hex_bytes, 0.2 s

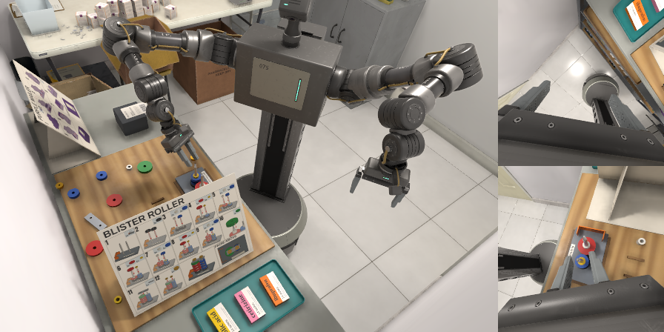R -136 926 832, 49 82 -28, -49 0 -87, 31. L 422 775 595, 0 100 0, -93 0 37, 110. Base. Camera 1090, 6 75 66, 100 -8 0

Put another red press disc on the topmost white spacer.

71F9237837177A695A64F800800800800800800000800800800
